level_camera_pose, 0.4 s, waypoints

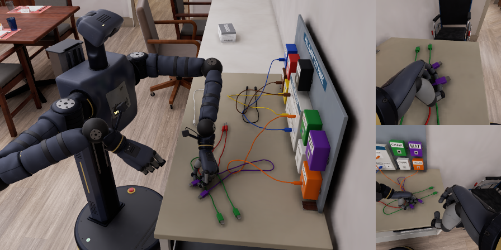R -137 716 829, 26 86 43, 85 0 -52, 14, tips 17 26 106, 17 67 108, 7 43 75, -10 40 66, -21 39 60. L -1 938 950, -42 88 -23, -48 0 88, 4, tips 19 -32 107, 18 -59 109, 7 -44 68, -10 -40 61, -21 -40 55. Base. Camera 941, -2 57 82, 100 4 0
R466679457526586543585500448014t500500500i500500500m500500500r500500500l500500500 L500735487458588477452500588004t500500500i500500500m500500500r500500500l500500500 B500500500

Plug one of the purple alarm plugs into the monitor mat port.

R466679457526587542585500447014i499500500l501500499 L500724488458588477452500588000t501483490i504517489m500500496r500499496l500499497
